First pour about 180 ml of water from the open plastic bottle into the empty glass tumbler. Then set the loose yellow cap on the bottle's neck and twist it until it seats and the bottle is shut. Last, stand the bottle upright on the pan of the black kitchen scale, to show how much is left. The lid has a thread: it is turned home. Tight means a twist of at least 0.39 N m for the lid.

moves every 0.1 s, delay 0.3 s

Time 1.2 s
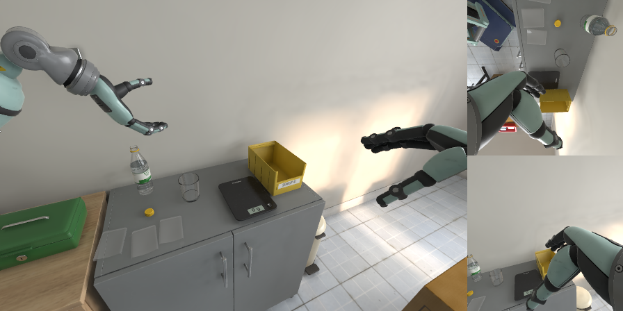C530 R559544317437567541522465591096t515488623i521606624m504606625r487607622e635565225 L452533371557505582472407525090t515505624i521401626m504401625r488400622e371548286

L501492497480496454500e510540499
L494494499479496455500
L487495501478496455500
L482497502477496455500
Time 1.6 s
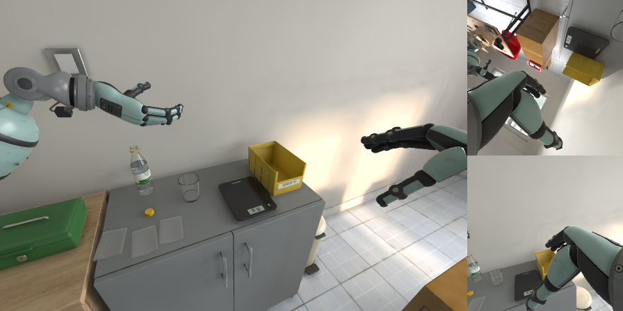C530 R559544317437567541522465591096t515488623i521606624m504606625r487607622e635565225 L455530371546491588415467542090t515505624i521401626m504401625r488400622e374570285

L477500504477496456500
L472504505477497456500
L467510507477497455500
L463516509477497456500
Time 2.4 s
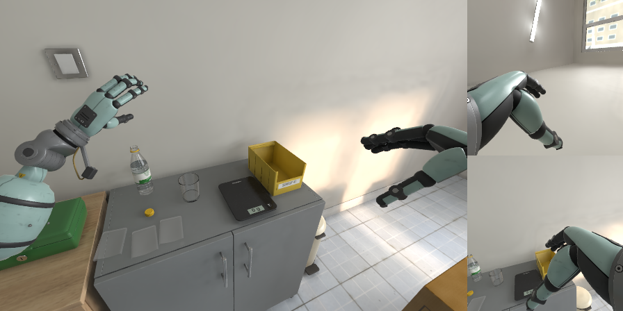C530 R559544317437567540522465591096t515488623i521606624m504606625r487607622e635565225 L430538379533506594462592508090t515505624i521401626m504401625r488400622e386601270

L469539511483496464500
L472542512484496466500
L476544512485496468500e512512501
L478545511486495469500e512511503
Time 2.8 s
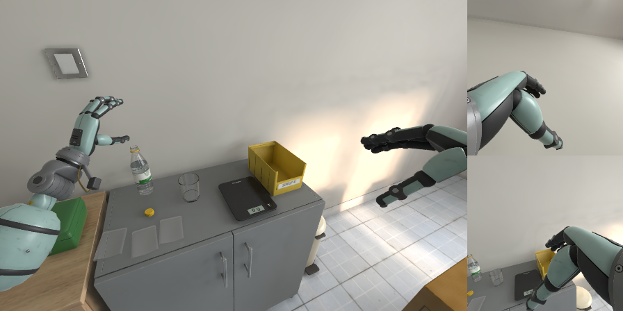C530 R559544317437567541522465591096t515488623i521606624m504606625r487607622e635565225 L418552384535512593512598483090t515505624i521401626m504401625r488400622e389607261

L481546510487495470500e514511505
L484547510487495471500e516511508
L488549509488495472500e517511510
R500499499 L491550509488495473500e518511511
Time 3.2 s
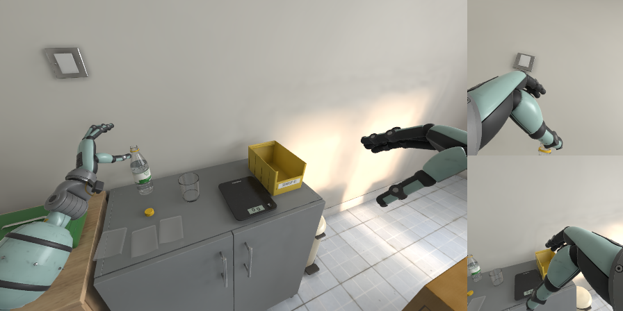C530 R559544317437567540522465591096t515488623i521606624m504606625r487607622e635565225 L408572389536515592556575466090t515505624i521401626m504401625r488400622e393612258

L493550508488494474500e520511512
L495550507488494474500e521511513
L498547505489494476500e521511513
L500541503491494480500e520509513
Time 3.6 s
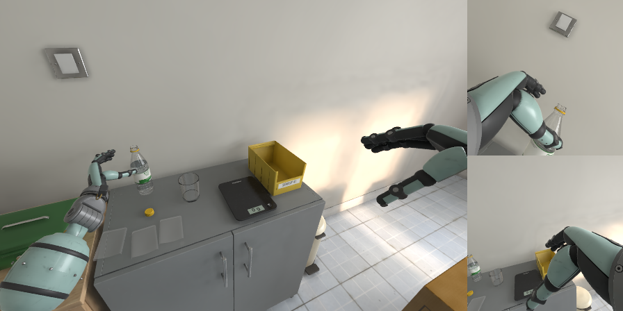C530 R559544317437567540522465591096t515488623i521606624m504606625r487607622e635565225 L404594394536517592583538460090t515505624i521401626m504401625r488400622e400617258

L501530501493496485500e516507513
L501521500495497490500e512504512
L500511500497498495500
L500503499
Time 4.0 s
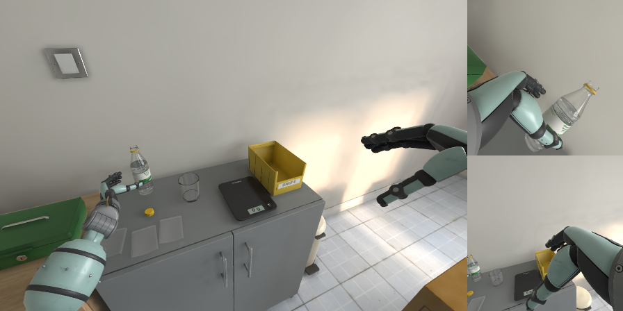C530 R559544317437567541522465591096t515488623i521606624m504606625r487607622e635565225 L404612396535518592593505464090t515505624i521401626m504401625r488400622e407621260

hold
hold
hold
L499499499
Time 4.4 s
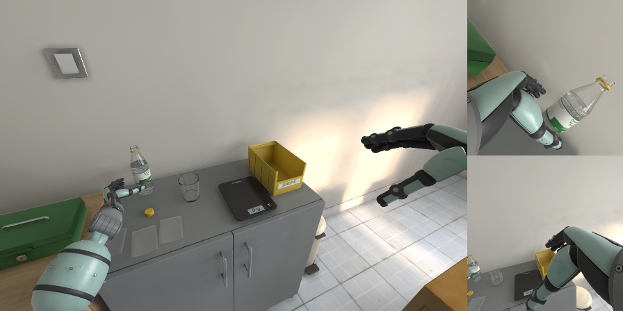C530 R559544317437567541522465591096t515488623i521606624m504606625r487607622e635565225 L404616397534519592594500466090t515505624i521401626m504401625r488400622e408621260

hold
L498498498
hold
hold
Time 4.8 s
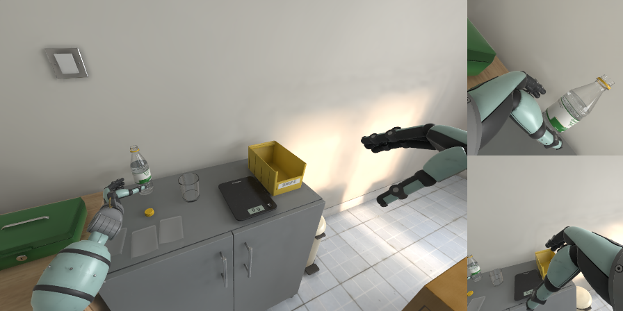C530 R559544317437567540522465591096t515488623i521606624m504606625r487607622e635565225 L404616397534519592594500465090t515505624i521401626m504401625r488400622e408621260

Lt500499500
L501499503i500501500r500503500
L502499509t500493501i500503500m500502500
L504499515t500498500i500501500r500501500
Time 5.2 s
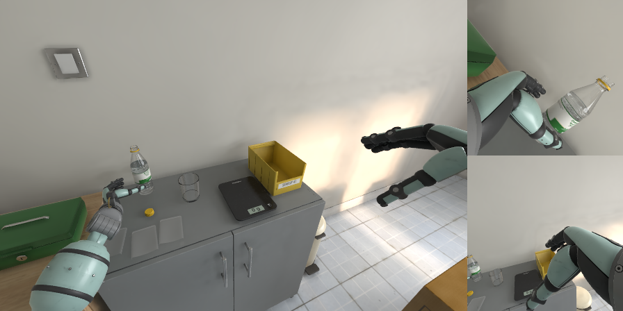C530 R559544317437567541522465591096t515488623i521606624m504606625r487607622e635565225 L404615397534519592594500466089t515505624i521401626m504401625r488400622e408621260

L505498520t500497500i500501500m500501500r500501500
L505498522t500502500m500502500
L505498521t500499500i500501500r500502500
L504498516t500496500i500504500m500505500r500505500
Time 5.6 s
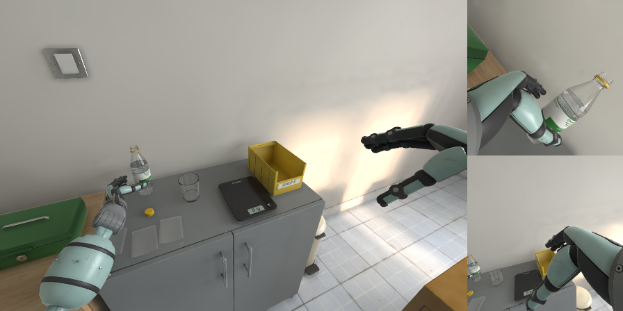C530 R559544317437567541522465591096t515488623i521606624m504606625r487607622e635565225 L405615403534519592594500466084t515501625i521403626m504402625r488402622e410621267

L503498511t500491500i500508500m500508500r500508500
L501499505t500490500i500510500m500510500r500510500
Lt500496500i500504500m500505500r500505500
Lt500497500i500504500m500505500r500505500
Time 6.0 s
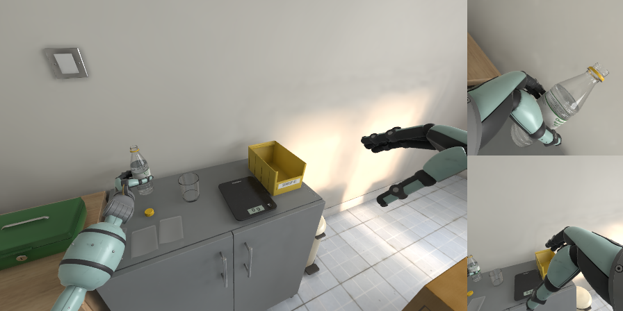C530 R559544317437567541522465591096t515488623i521606624m504606625r487607622e635565225 L407615411534519592594500465076t515498625i521407626m504407625r488407622e413620274

Li500500499m500501500r500504500
Lt500492500i500505500m500503500r500504500
Lt500483499i500508500m500505500r500503500
Lt501476497i500514500m500508499r500504500
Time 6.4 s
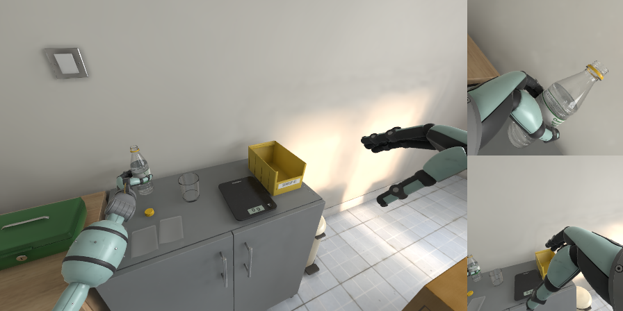C530 R559544317437567541522465591096t515488623i521606624m504606625r487607622e635565225 L407615411534519592594500466064t515492625i521413625m504413625r488414622e413620275

Lm500508499
Lt501478497i500514499m500510499r500504500
Lt501478496r500504500
Lr500504500
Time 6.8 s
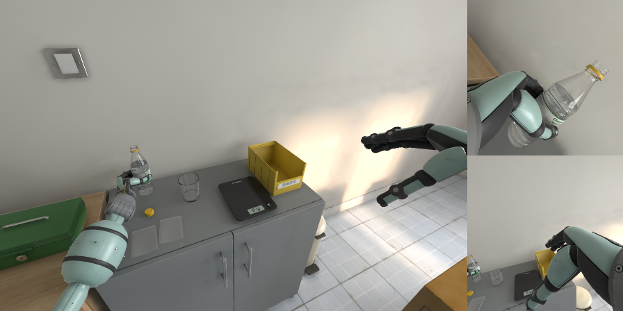C530 R559544317437567540522465591096t515488623i521606624m504606625r487607622e635565225 L407615411534519592594500466056t515487625i521417626m504415625r488417622e413620275

Lr500504499
L500498499
L500495499e500497509
L500490498
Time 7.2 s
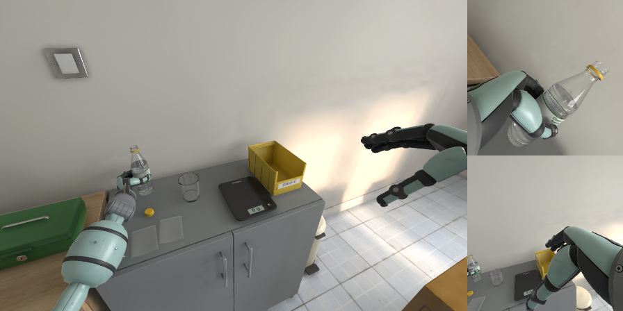C530 R559544317437567540522465591096t515488623i521606624m504606625r487607622e635565225 L407615411534519592594500466053t515486624i521418626m504417625r488418622e413620275

L502484497500501502500
L505480495500503504500
L509480492499505507500
L513482489499506510500
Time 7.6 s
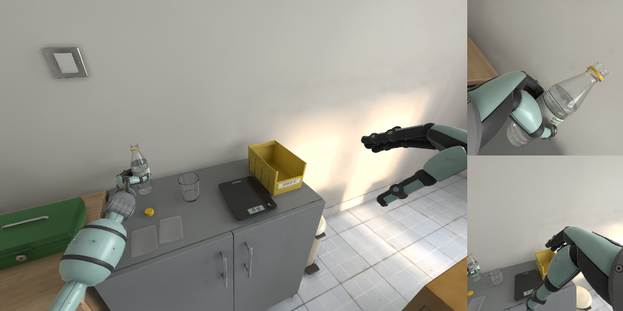C530 R559544317437567540522465591096t515488623i521606624m504606625r487607622e635565225 L408612411534520592594501465053t514485624i521418626m504417625r487418621e411618275

L517488488499508513500t503479497r500504500
R499499498 L520494487498509515500e484489501
L520496486497509515500e483487501
L519497486498509515500e485488503
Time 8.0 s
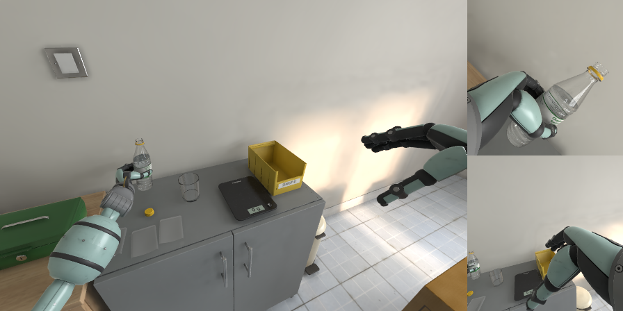C530 R559544317437567540522465591096t515488623i521606624m504606625r487607622e635565225 L414606407539527588589514457053t514485624i521419626m504417625r487418621e404615272

L516498487498508515500e487489505
L513499490498506515500e490489507
L508499493499504515500e493490510
L503499495499503516500e496492511
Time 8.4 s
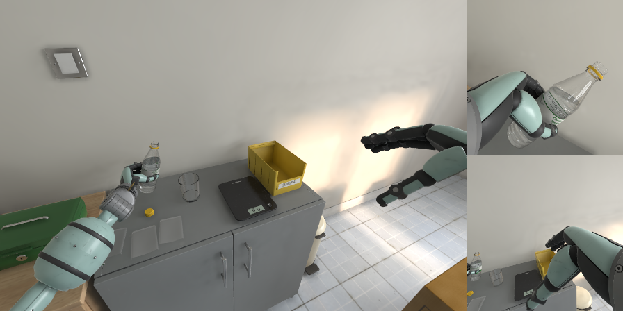C530 R559544317437567540522465591096t515488623i521606624m504606625r487607622e635565225 L422606402541540582578531445053t515486624i521419626m504418626r487419621e395610270

L500500497499501516500e498494512
L499500498500500515500
L499501498500500515500
L500502498499500516500
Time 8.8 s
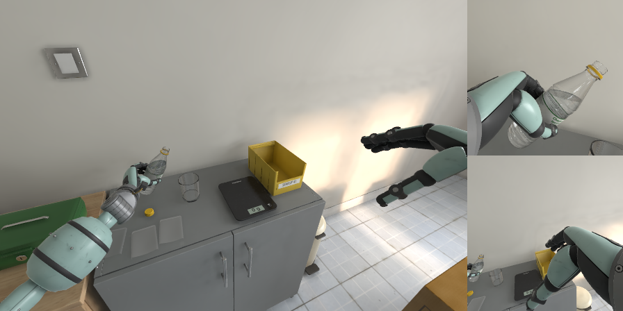C530 R559544317437567540522465591096t515488623i521606624m504606625r487607622e635565225 L424607401532552580565549442053t516486624i521419626m504418626r487419622e391606270

L500503498499500516500
L500503497500500515500e502496512
L500504497500501515500
L500505498499501515500
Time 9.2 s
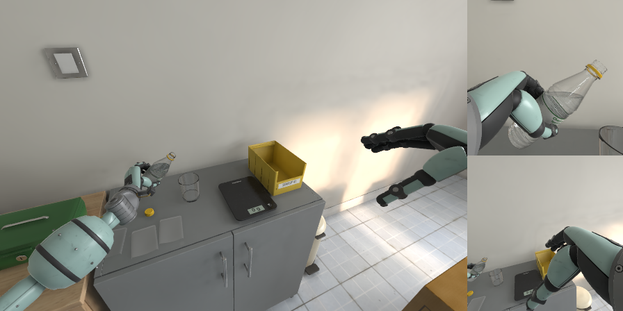C530 R559544317437567540522465591096t515488623i521606624m504606625r487607622e635565225 L424609401520558579553561441053t516486625i521419626m504418626r487420622e389604272

L500505498499500514500
L500503498500500512500
L500502498500500509500
L499501497500500505500
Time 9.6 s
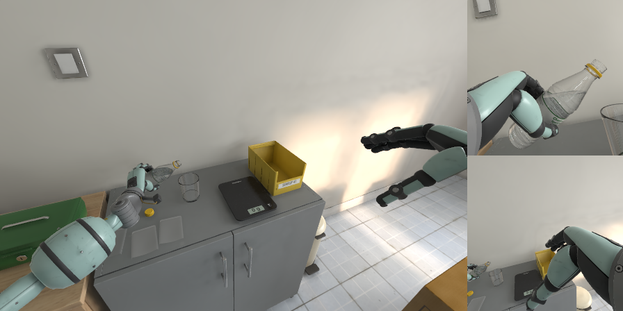C530 R559544317437567540522465591096t515488623i521606624m504606625r487607622e635565225 L424612401506562578537571440053t516487625i521419626m504418626r487420622e388603273

L499499497500500502500
Lt499478496i499511498r501503500
L499498498
hold
